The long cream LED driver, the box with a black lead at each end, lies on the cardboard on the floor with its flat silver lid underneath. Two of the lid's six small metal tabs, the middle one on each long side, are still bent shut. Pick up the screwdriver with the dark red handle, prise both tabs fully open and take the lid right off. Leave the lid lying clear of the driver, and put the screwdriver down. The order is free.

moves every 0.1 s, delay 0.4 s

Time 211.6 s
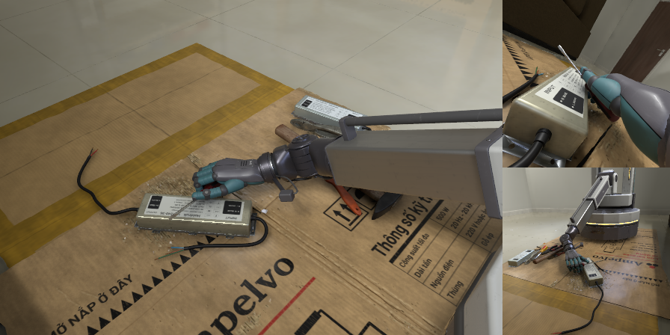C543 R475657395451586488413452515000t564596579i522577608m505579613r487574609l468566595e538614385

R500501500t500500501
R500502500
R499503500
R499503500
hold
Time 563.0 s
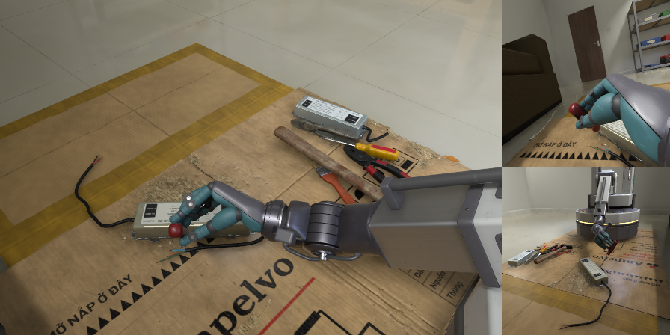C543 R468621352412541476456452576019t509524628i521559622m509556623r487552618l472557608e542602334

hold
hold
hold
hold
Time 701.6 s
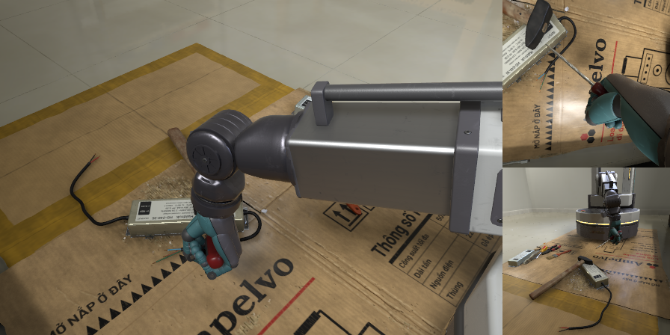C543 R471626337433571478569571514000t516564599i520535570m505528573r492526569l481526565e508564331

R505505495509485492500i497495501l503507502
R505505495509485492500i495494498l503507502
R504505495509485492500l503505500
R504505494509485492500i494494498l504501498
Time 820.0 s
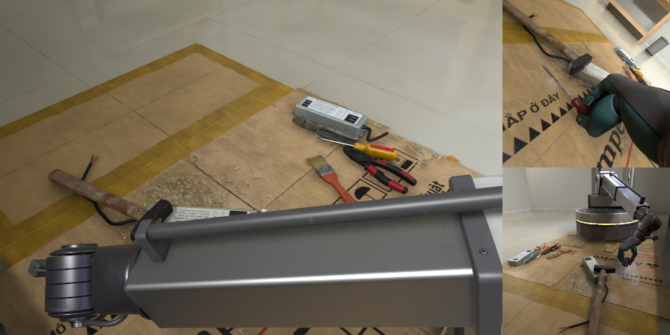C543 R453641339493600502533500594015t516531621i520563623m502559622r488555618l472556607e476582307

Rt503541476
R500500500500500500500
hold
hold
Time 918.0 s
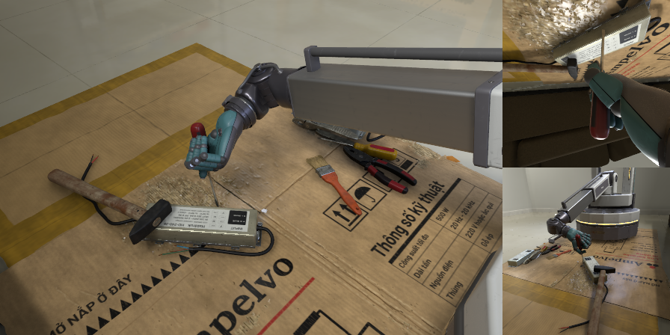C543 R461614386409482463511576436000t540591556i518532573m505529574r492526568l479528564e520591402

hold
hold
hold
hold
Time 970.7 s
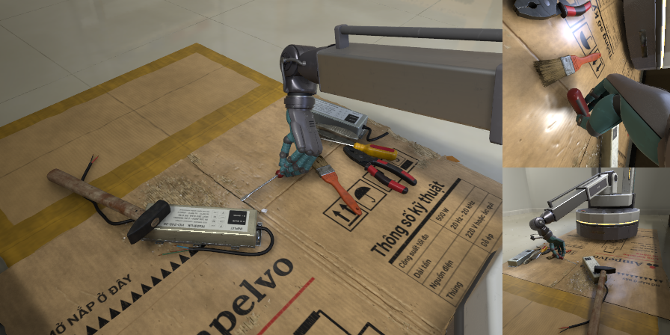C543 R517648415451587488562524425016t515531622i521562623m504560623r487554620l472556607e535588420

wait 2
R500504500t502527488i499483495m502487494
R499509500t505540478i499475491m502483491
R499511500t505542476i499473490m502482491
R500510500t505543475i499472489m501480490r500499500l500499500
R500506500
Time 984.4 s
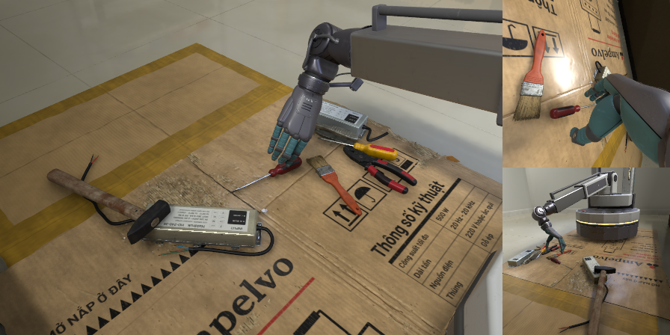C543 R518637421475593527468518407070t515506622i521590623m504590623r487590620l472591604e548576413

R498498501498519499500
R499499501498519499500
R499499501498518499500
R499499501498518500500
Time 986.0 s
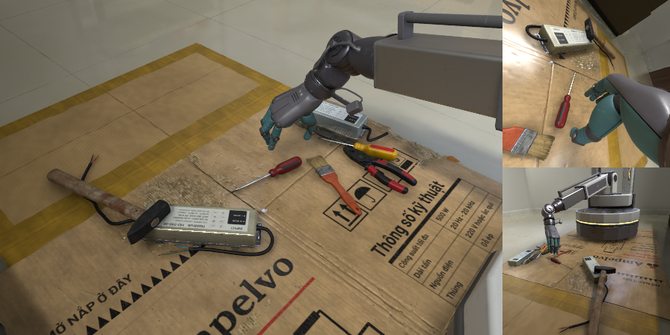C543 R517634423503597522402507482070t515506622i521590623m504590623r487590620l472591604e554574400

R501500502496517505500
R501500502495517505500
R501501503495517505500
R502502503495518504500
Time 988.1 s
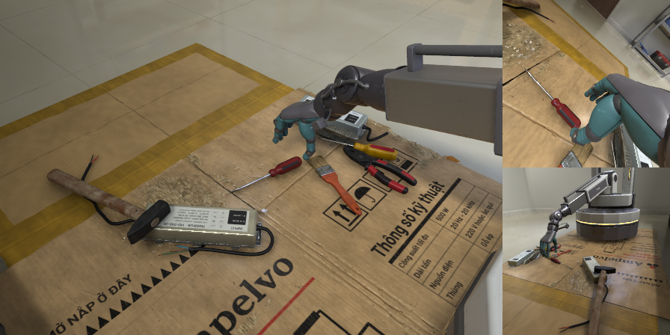C543 R519643426494600499427496569070t515506622i521590623m504590623r487590620l472591604e557585391

R498510504
R497504507
R496500508
R495500508
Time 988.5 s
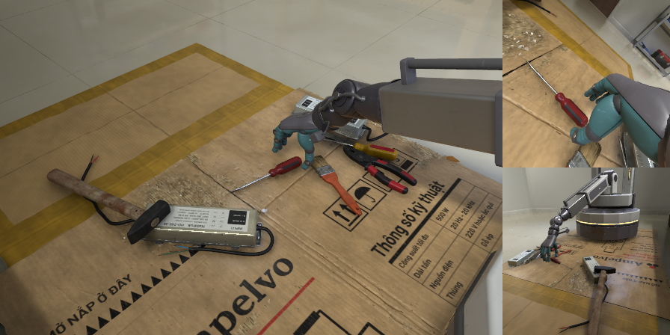C543 R519650426494600499427496569070t515506622i521590623m504590623r487590620l472591604e557592391

R495500508
R496500507
R499498501
R501496495
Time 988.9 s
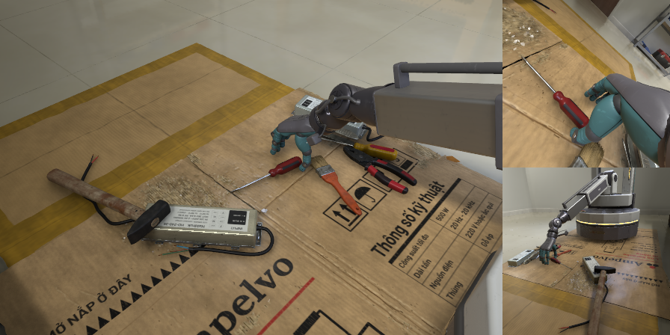C543 R518652429494600499427496568070t515506622i521590623m504590623r487590620l472591604e555593394

R500495489
R497496485
R494497483
R494498483
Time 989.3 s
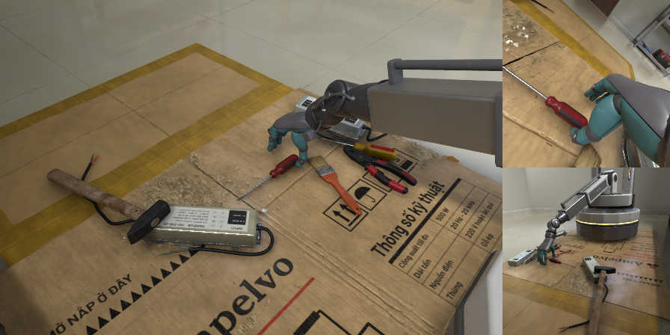C543 R517651430494600499427496568070t515506622i521590623m504590623r487590620l472591604e555592395

R494498484
R495498486
R497499491
hold
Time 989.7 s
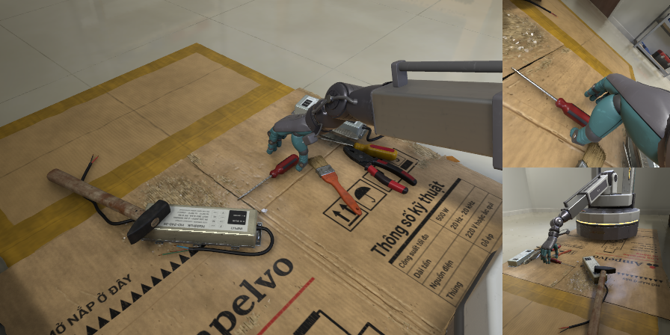C543 R515650424494600499427496568070t515506622i521590623m504590623r487590620l472591604e553590389

hold
hold
hold
hold
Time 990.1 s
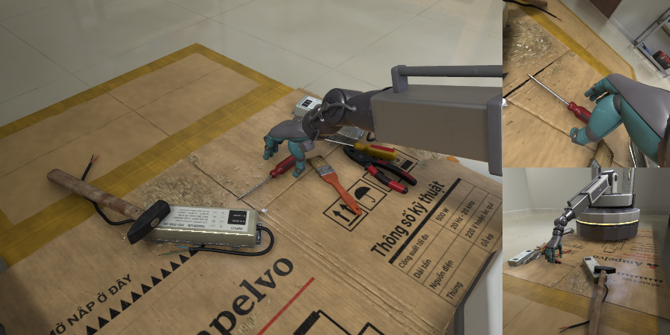C543 R514649420494600499427496569070t515506622i521590623m504590623r487590620l472591604e552590385

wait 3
R500504501499502501500t500505500i500497501m500497500r500497500l500497501
R500509501499504502500t500506500i500494501m500494500r500494500l500494502
R500511501499505502500i500495501m500491500r500496500l500492503
R500510501499504502500i500497500m500495500r500496500l500498501
R501506501m500495500r500495500l501497501
R501502501500501501500
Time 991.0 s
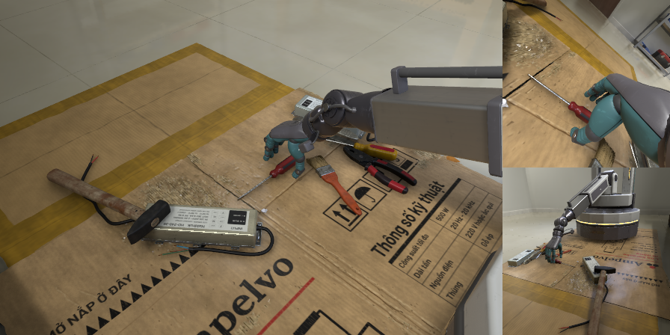C543 R514651420492600499429496570064t515509622i521587623m504588623r487588620l472588605e553591385

R500502500t500502500i500497500
Rt499503500i500496500l500499500
Rt499501500i500501500
Rt500506499i500499500m500496499r500495500l500496501
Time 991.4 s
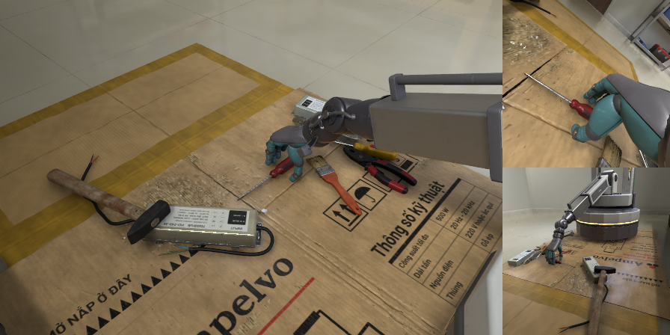C543 R514653420490600498432495573056t516512622i521584623m504581623r487582620l472583606e553594385

Rt501513498i500494500m500494499r500494500l500495501
Rt502522495i500488499m500492498
Rt502521495i500488499m500493499r500497500l500497501
Rt499491502i500502500m500500501l500493501
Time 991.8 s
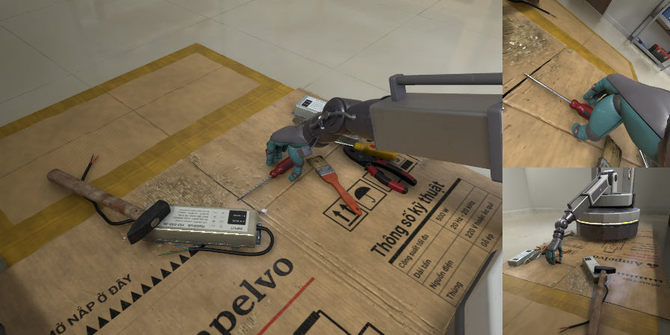C543 R514653420490599498432494573052t515514622i521583623m504579623r487580620l472582606e553594385

Rt498486503i500503500m500499501r500495500l500490501
Ri500500501m500497501r500494500l500496500
Ri500496500r500494500l500499500
Ri500495500m500495500r500494500
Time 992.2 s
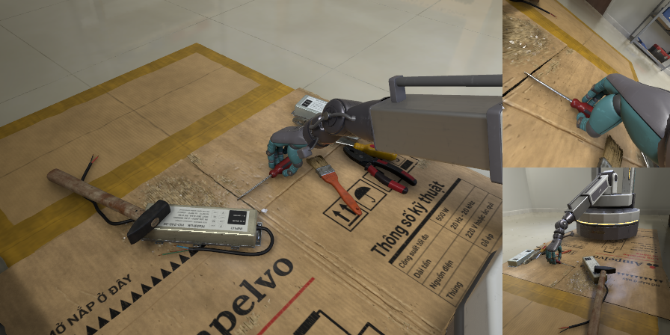C543 R514653420490599498432494573024t517533619i521572623m504572622r487575620l472576608e553594385

Ri500494500m500495500r500494500l500499500
Ri500494500m500495500r500494500l500498500
Ri500494500m500495500r500494500l500498500
Ri500493499m500495500r500494500l500498500
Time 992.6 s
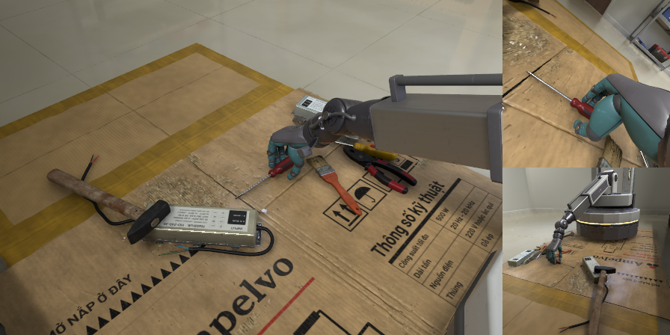C543 R514653420490599498432494573037t515519622i521571623m504569623r487568620l472571608e553594385

Ri500494499m500495500r500494500l500498500
Ri500495499m500495500r500494500
Rm500495500r500494500
Rm500495500r500495500l500497500
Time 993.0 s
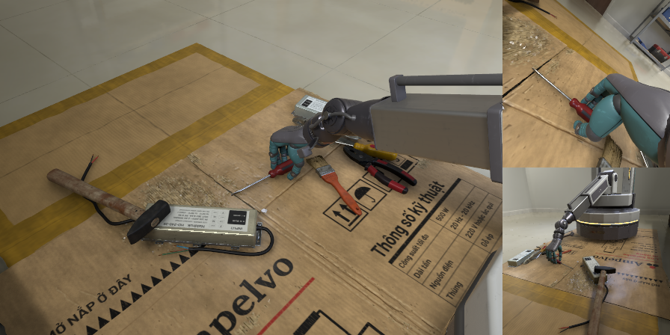C543 R514653420490599498432494573030t515518622i521564623m504563623r487560620l472569608e553594385

Rm500495500l500493500
Rm500495500l500492500
Rl501492499
Rt501510499i500501500m500498499r500501500l501494499
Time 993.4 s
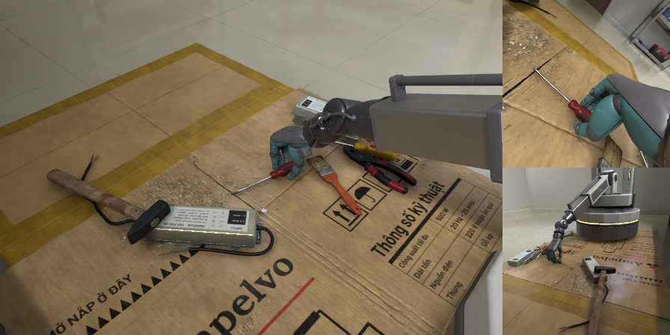C543 R514653420490599498432494573025t515518622i521560622m504557623r487553620l472567608e553594385

Rt502520496i500496499m500497497
Rt502527492i500491497m501494496
Rt501523493i500490497m501490495
Rt501522493i499487496m501486494r500499500l500498500
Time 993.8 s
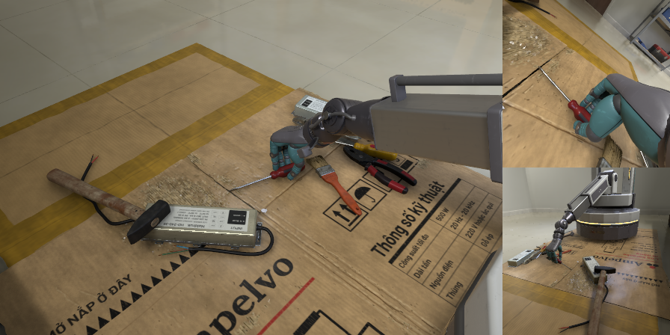C543 R514653420490599498432494573022t515519622i521559622m504553623r487552620l473557607e553594385

Rt501521494
hold
Rt501523493
hold
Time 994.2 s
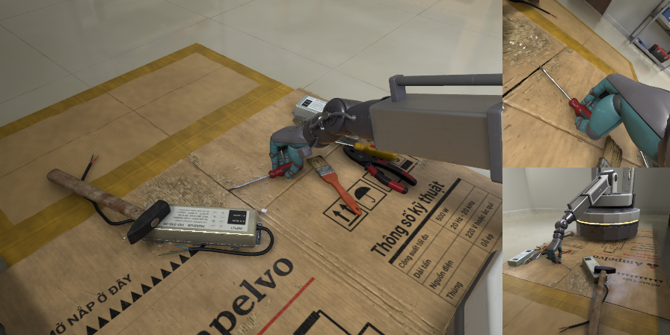C543 R514653420490599498432494573018t516525621i521560622m503555623r487553620l473555607e553594385

hold
hold
R500502500
hold
hold
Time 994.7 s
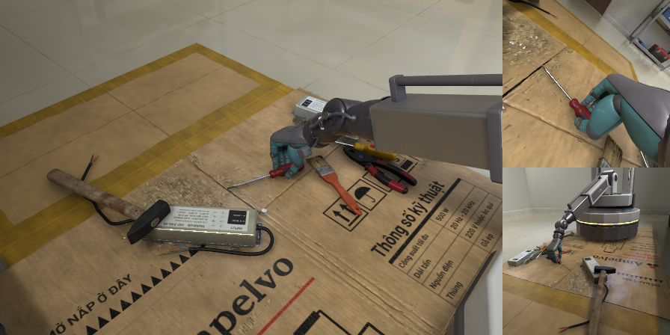C543 R514653420490599498432494573017t515524622i520559622m502553623r487552620l473554607e553594385

Rt500523492m503489494
hold
hold
hold
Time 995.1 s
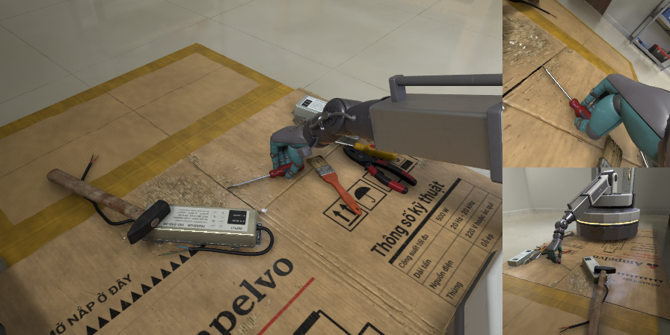C543 R514653420490599498432494573017t515524622i520559622m502553623r487552620l473554607e553594385

hold
R500503500
hold
Rt499523493i500489497m502488494
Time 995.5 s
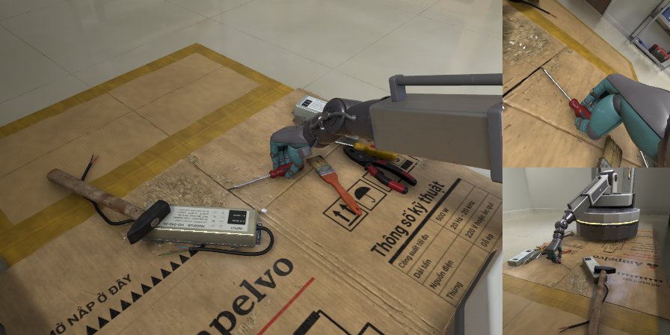C543 R514653420490599498432494573017t515524622i520559622m503554623r487552620l473554607e553594385

hold
hold
R500497500
R500490500t501524492i500492497
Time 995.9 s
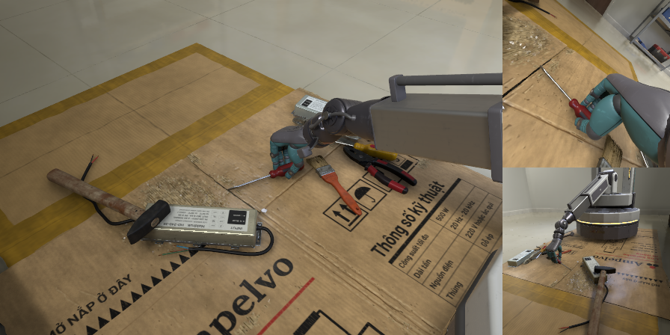C543 R514653420490599498432494573017t515524622i520559622m503554623r487552620l473554607e553595385

R500483500
R500481500
R500483500
R500486500
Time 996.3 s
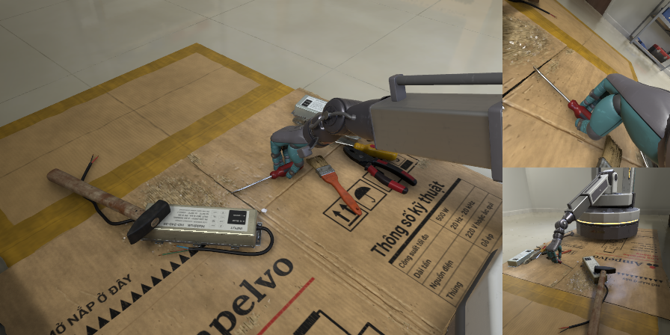C543 R514653420490599498432494573018t513523622i520557622m505554624r487552620l473554607e553593385

R500491500t503525492
hold
hold
hold
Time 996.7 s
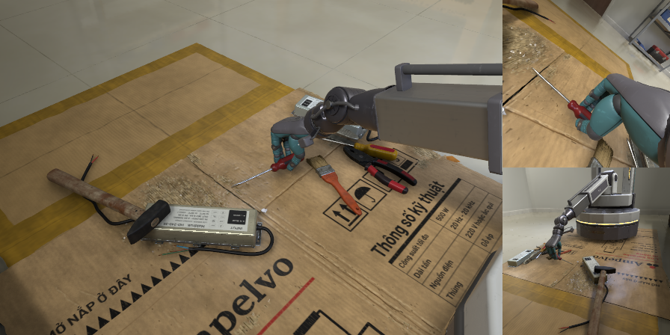C543 R514645420490599498432494573018t513523622i521557622m505554624r487552620l473554607e553586384

hold
hold
R500499500
R500498500t504525492i500493498
hold
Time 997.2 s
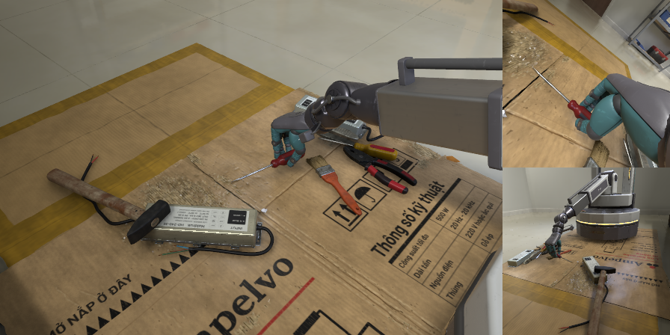C543 R514644420490599498432494573018t513523622i521557622m505554624r487552620l473554607e553586384

hold
hold
hold
hold
hold
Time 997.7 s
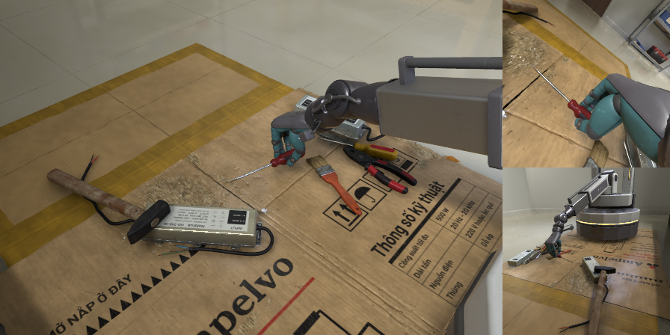C543 R514643420490599498432494573018t515523622i521557622m505554624r487552620l473554607e553585384

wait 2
R499498501500498499500
R499496501501494498500
R498493500502489496500t504525492
R497490500503486496500
R496489500504484496500
R496489499504483496500
R496490499504483496500
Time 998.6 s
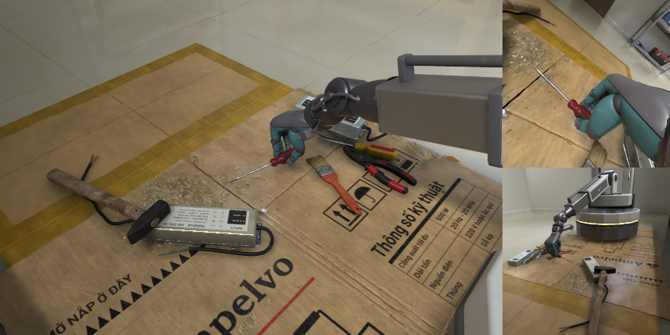C543 R514642420492600499428495569018t515523622i521557622m505554624r487552620l473554607e553584386

R495489499504483497500
R495490499504483498500
R495490498504483498500
R495491498505483498500
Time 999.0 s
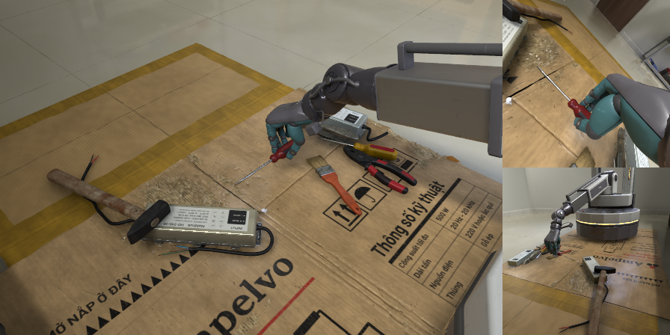C543 R512638420498600503414497550018t516524622i521558622m505554624r487552620l473554607e552579389

R494491498505483499500
R494491498505483500500
R495491498504484500500
R495491498505484500500
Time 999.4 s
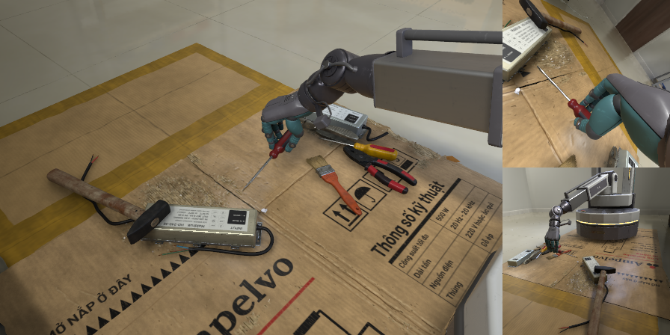C543 R510634420501600510404498528018t516524622i521558622m505554624r487552620l473554607e551575391

R494491498505483501500
R493491498505483502500
R492491497505484502500
R491491496506484502500
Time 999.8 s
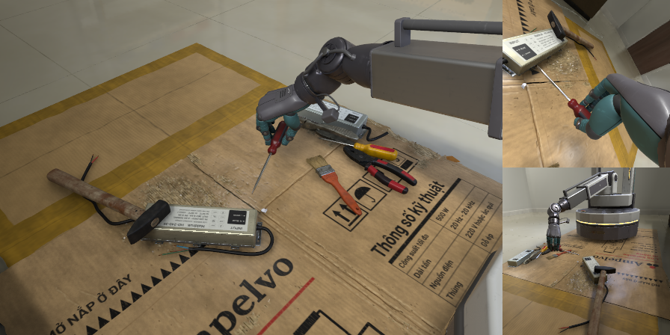C543 R508630419498599517400498504018t516524622i521558622m505554624r487552620l473554607e550573394

R490490496506483502500
R489491496505484503500
R488491495505484503500
R488491494506484504500
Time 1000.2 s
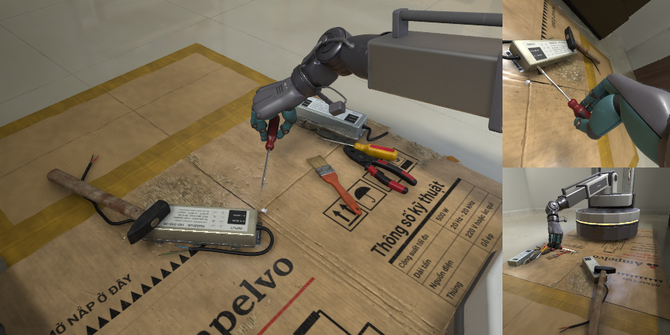C543 R504626418491597524402496479018t516524622i521558622m505554624r487552620l473554607e548570396

R489491494506484504500
R489493494506484504500
R488494494506484505500
R488494493506484505500
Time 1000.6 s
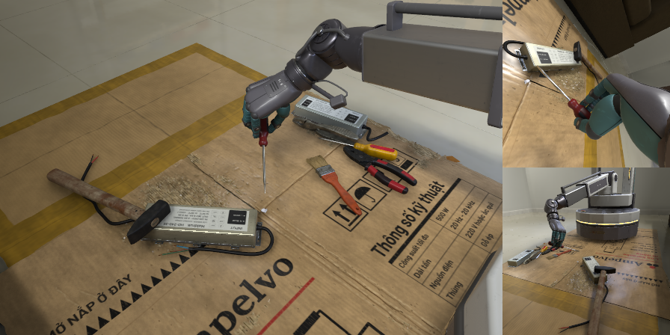C543 R499622416481594529410495456018t516524622i521558622m505554624r487552620l473554607e546568397

R490495493506485506500
R490496492506485506500
R491498492506485507500
R491499492506485507500
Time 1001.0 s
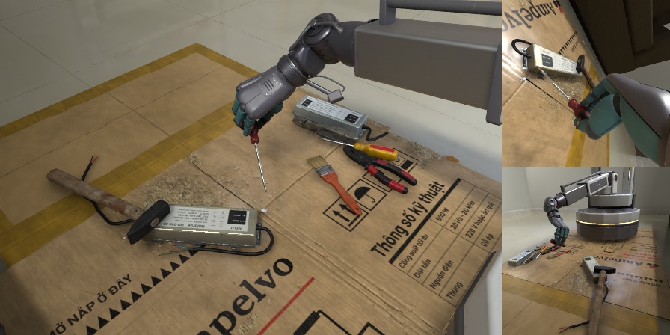C543 R494619414468589532423495437018t516524622i521558622m505554624r487552620l473554607e543567399

R492500491506486508500
R492501491506486508500
R492501491506486509500
R492501490506486510500
